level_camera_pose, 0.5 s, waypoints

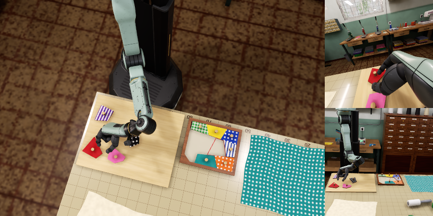R -265 1334 180, -41 70 -58, -81 1 58, 18, tips 20 30 149, 20 82 150, 8 52 89, -13 48 79. Camera 1411, 1 96 27, 100 -1 0
R434834295459570442419501558018t500500500i500500500m500500500r500500500

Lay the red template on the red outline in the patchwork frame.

R421837296448570451431500572018i500499500
